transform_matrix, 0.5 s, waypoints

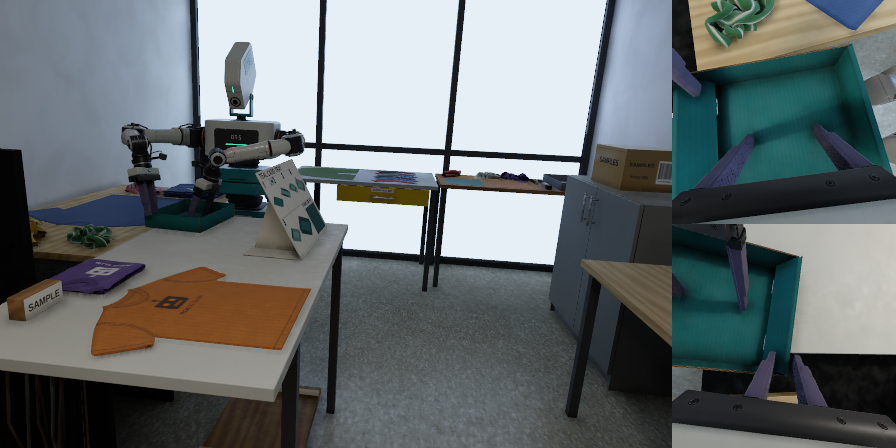R 613 -171 58, 16 24 -96, 98 -12 14, 32. L 475 -51 18, -4 -35 -94, -99 13 0, 109. Base. Camera 2278 708 480, -96 -11 -24, -12 99 4
right matrix: 0.084 0.983 0.163 0.613 0.964 -0.121 0.238 -0.171 0.254 0.137 -0.958 0.058; gripper: 0.032
left matrix: -0.123 -0.991 -0.044 0.475 -0.929 0.131 -0.346 -0.051 0.349 -0.001 -0.937 0.018; gripper: 0.109
base: 0.000 0.000 0.000

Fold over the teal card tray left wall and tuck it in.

right matrix: 0.085 0.982 0.168 0.615 0.962 -0.125 0.243 -0.170 0.260 0.141 -0.955 0.043
left matrix: -0.125 -0.991 -0.047 0.474 -0.931 0.134 -0.341 -0.051 0.344 0.001 -0.939 0.007
